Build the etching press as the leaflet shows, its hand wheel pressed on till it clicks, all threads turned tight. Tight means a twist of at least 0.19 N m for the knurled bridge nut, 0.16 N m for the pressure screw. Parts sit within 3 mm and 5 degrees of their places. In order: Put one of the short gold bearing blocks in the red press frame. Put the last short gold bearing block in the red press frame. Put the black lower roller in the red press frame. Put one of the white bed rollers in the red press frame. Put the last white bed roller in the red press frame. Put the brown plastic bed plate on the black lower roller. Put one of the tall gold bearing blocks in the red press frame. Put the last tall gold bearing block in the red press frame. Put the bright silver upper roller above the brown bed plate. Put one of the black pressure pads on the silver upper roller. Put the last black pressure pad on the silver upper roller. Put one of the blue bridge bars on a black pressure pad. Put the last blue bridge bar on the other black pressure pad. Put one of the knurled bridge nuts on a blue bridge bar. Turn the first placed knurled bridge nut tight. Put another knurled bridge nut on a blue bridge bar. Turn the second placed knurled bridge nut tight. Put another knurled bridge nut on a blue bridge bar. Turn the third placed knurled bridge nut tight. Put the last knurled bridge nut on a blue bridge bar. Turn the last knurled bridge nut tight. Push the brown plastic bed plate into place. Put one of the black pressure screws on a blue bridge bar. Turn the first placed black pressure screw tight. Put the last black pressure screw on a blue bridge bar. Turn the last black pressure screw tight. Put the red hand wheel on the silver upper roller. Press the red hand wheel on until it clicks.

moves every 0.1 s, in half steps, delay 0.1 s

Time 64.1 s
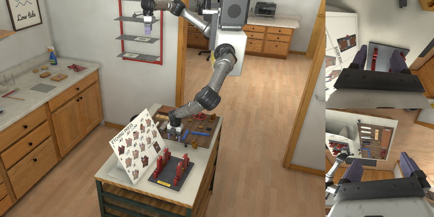C531 R479631730500600500505500600094e530600792 L526773611500600501592500461060e564672562

L517516608500496500500
L510516610
L503516611500498500500
L497516609
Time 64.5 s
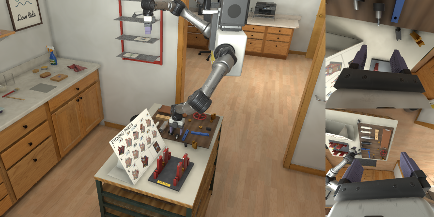C531 R479631730500600500505500600094e530600792 L529777634500600501593500463060e555682570

L491516607500498500500
L488518606500496500500
L484520605e451544584
L484524598500498500500
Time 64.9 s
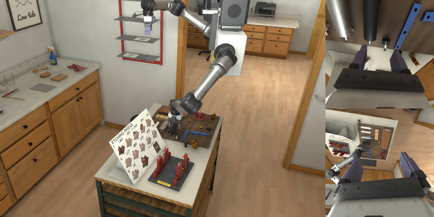C531 R479631730500600500505500600094e530600792 L527781657500600501594500465060e545694585

L488528568
L495532537
L498522512
hold
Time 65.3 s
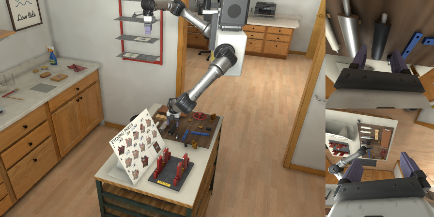C531 R479631730500600500505500600094e530600792 L525787670500600500594500465060e539701599

hold
hold
hold
L499512502
L499524504498498499500
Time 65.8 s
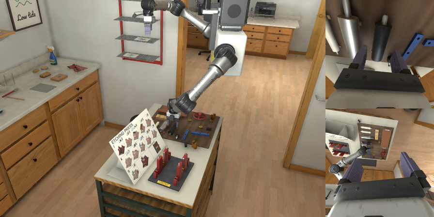C531 R479631730500600500505500600094e530600792 L525787670500600500594500465060e539701600

L499532502
L499532502
L501534498
L500534500
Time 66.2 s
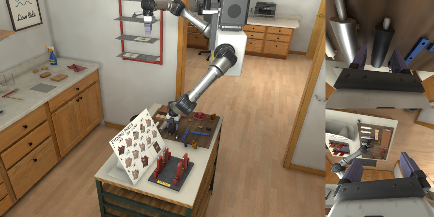C531 R478631730500600500505500600094e530600792 L525794670500600500594500466060e539704603

L500530500
L499524502
L500516500
hold
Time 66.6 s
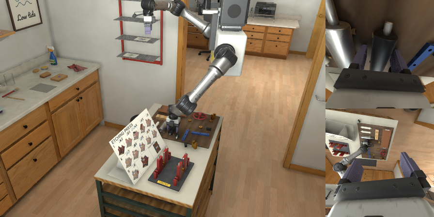C531 R479631730500600500505500600094e530600792 L525800671500600499594500466060e540707605

hold
L500498500502500501460
L500500500500500500460
L501500498500500500460
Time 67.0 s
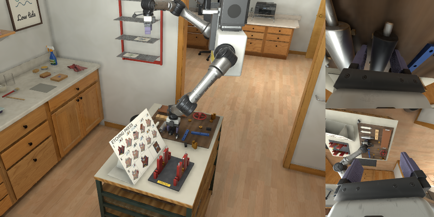C531 R479631730500600500505500600094e530600792 L525800670500600500594500466059e541708605

L500500500500500500460
L500500500500500500460
L500500500500500500490
L500500500500500500490
L500500500500500500490
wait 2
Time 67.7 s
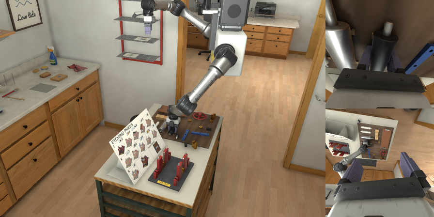C531 R479631730500600500505500600094e530600792 L525800670500600500594500466040e541708605

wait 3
L501482498500498500500
L499460491500496500500
L495436466500486500500
L492426438500476500500
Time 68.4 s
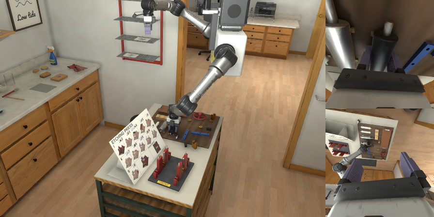C531 R479631731500600500505500600094e530600792 L525797670500600500595500467040e541706603

L494422415500468500500
L494428409500464500500e528442415
L493438406500462500500e535442419
L496446405500464500500e541446426
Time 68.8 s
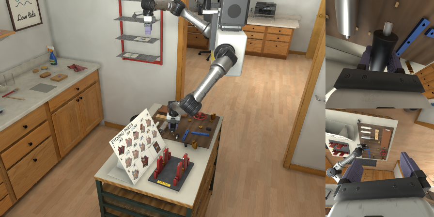C531 R479631730500600500505500600094e530600792 L524782654500600500599500489040e545696586

L496448403500464500500e546444430
L494450404500462500500e548444437
L494454404500462500500e550446444
L494458404500462500500e550446448
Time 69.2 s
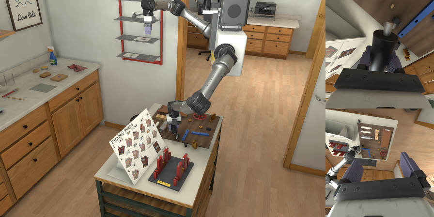C531 R479631730500600500505500600094e530600792 L524772634500600500599500516040e555684571

L494462402500462500500e550448454
L494464402500462500500e550452461
L496470403500462500500e546452466
L496474403500464500500
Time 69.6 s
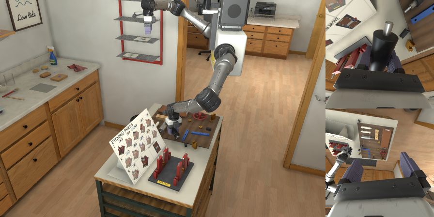C531 R479631731500600500505500600094e530600792 L523765614500600500590500543040e566674561

L494476402500464500500
L494478402500462500500
L494484404498462499500
L494486404498462499500
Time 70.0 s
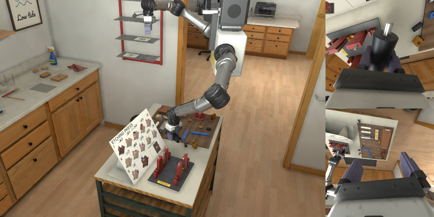C531 R479631731500600500505500600094e530600792 L522761593500600501575499566040e575665556

L494490402500462500500
L496498405499464502500
L497522414498468499500
L495544430500472500500
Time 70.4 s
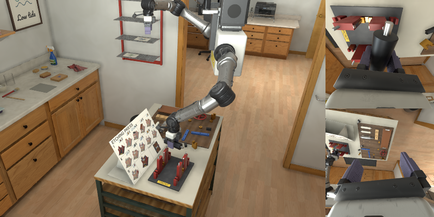C531 R479631731500600500505500600094e530600792 L522761573500600500554500584040e580661554

L497550461500484500500
L499538485
L499520497
hold
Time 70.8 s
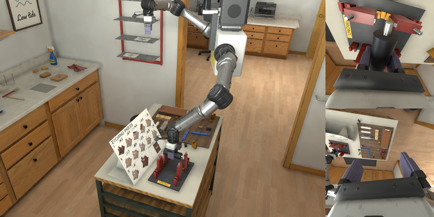C531 R479631731500600500505500600094e530600792 L521771564500600500542500591040e577666555

hold
L500492500
hold
L501494498498498495500
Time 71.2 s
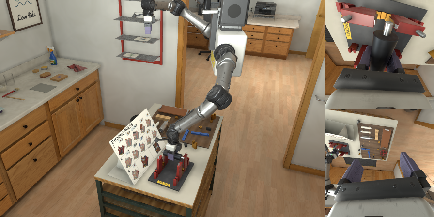C531 R479631731500600500505500600094e530600792 L521772564500600500542500591040e577667556

L499494496495498490500
L499498497495500490500
L499500496496500492500
L499502497497500497500
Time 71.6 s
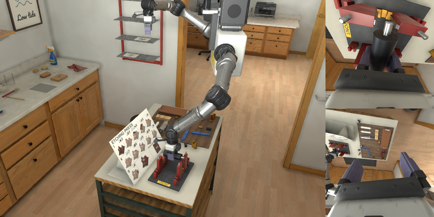C531 R479631731500600500505500600094e530600792 L521773563506600498541500591040e575668556

L496502499498500499500
L496502501
L496500499
L498506499
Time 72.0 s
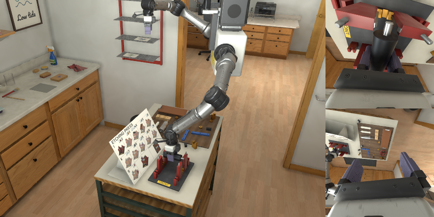C531 R479631731500600500505500600094e530600792 L521775563507600497541500591040e574670557

L498516499
L500536500501500503500e483520511
L501548498502500505500e480528514
L499544497
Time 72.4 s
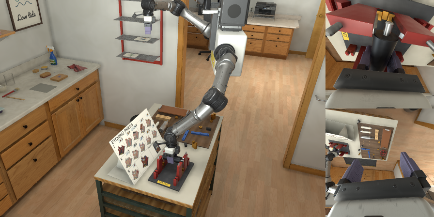C531 R479631731500600500505500600094e530600792 L521780563507600497541500591040e572673559

L501530498501500503500
L499512497
L498504499499500502500
L496498499
